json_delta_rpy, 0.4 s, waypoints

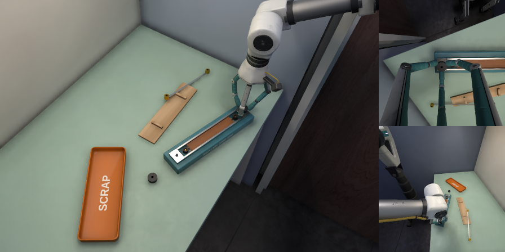R 406 -463 57, 0 0 -100, 77 64 0, 25, tips 0 -19 200, 16 9 200, -17 9 199. Base. Camera 250 208 881, 26 -51 -82, -86 -51 5

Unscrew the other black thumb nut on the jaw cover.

{"arm": {"position": {"x": 0.0, "y": -0.3, "z": -0.1}, "rotation": {"roll": 0.1, "pitch": 0.0, "yaw": 44.6}, "grip": 0.04, "thumb": {"thumb_x": 0.0, "thumb_y": 14.8, "thumb_z": -5.5}, "index": {"index_x": -18.5, "index_y": -11.3, "index_z": -7.6}, "middle": {"middle_x": 19.1, "middle_y": -10.2, "middle_z": -7.2}}}
